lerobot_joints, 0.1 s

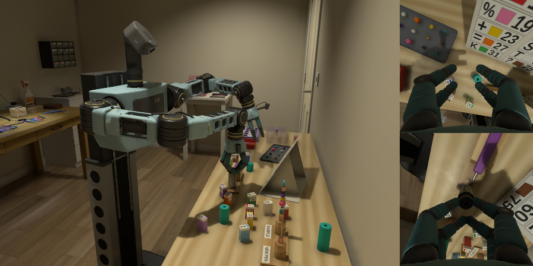R joints 86 -4 -90 73 -94 89 -141, 438 102 96, -1 0 -100, 79 61 0, 17, tips 18 -17 130, 19 16 131, -19 5 127, -19 -5 127. L joints -12 96 17 124 -100 80 -31, 442 388 171, 32 13 -94, 38 -93 0, 33, tips 19 25 131, 19 -25 131, -19 -25 131, -19 25 131. Torso joints 656. Base. Camera 826 -926 575, -45 85 -28, 89 46 -1
{"right_j1.pos": 85.6, "right_j2.pos": -3.6, "right_j3.pos": -89.7, "right_j4.pos": 73.4, "right_j5.pos": -94.1, "right_j6.pos": 89.1, "right_j7.pos": -140.6, "right_grip.pos": 15, "right_thumb_x.pos": 18.5, "right_thumb_y.pos": -17.0, "right_thumb_z.pos": 129.9, "right_index_x.pos": 18.6, "right_index_y.pos": 16.4, "right_index_z.pos": 130.6, "right_middle_x.pos": -18.6, "right_middle_y.pos": 5.2, "right_middle_z.pos": 126.7, "right_ring_x.pos": -18.6, "right_ring_y.pos": -5.2, "right_ring_z.pos": 126.7, "left_j1.pos": -12.1, "left_j2.pos": 95.6, "left_j3.pos": 16.5, "left_j4.pos": 123.7, "left_j5.pos": -100.5, "left_j6.pos": 79.8, "left_j7.pos": -31.2, "left_grip.pos": 30, "left_thumb_x.pos": 18.6, "left_thumb_y.pos": 24.6, "left_thumb_z.pos": 131.3, "left_index_x.pos": 18.6, "left_index_y.pos": -24.8, "left_index_z.pos": 131.4, "left_middle_x.pos": -18.6, "left_middle_y.pos": -24.8, "left_middle_z.pos": 131.4, "left_ring_x.pos": -18.6, "left_ring_y.pos": 24.8, "left_ring_z.pos": 130.8, "t1.pos": 656.3, "forward.pos": 0.0, "left.pos": 0.0, "turn_left.pos": 0.0}

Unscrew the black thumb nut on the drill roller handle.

{"right_j1.pos": 86.1, "right_j2.pos": -5.1, "right_j3.pos": -90.2, "right_j4.pos": 70.7, "right_j5.pos": -93.7, "right_j6.pos": 88.5, "right_j7.pos": -165.7, "right_grip.pos": 2, "right_thumb_x.pos": 18.4, "right_thumb_y.pos": 3.7, "right_thumb_z.pos": 121.0, "right_index_x.pos": 18.6, "right_index_y.pos": -14.6, "right_index_z.pos": 113.6, "right_middle_x.pos": -18.6, "right_middle_y.pos": -13.6, "right_middle_z.pos": 115.4, "right_ring_x.pos": -18.6, "right_ring_y.pos": 13.6, "right_ring_z.pos": 115.4, "left_j1.pos": -12.1, "left_j2.pos": 95.6, "left_j3.pos": 16.5, "left_j4.pos": 123.7, "left_j5.pos": -100.5, "left_j6.pos": 79.8, "left_j7.pos": -31.2, "left_grip.pos": 30, "left_thumb_x.pos": 18.6, "left_thumb_y.pos": 24.8, "left_thumb_z.pos": 131.3, "left_index_x.pos": 18.6, "left_index_y.pos": -24.7, "left_index_z.pos": 131.6, "left_middle_x.pos": -18.6, "left_middle_y.pos": -24.7, "left_middle_z.pos": 131.6, "left_ring_x.pos": -18.6, "left_ring_y.pos": 24.9, "left_ring_z.pos": 131.6, "t1.pos": 656.3, "forward.pos": -0.1, "left.pos": 0.0, "turn_left.pos": 0.0}
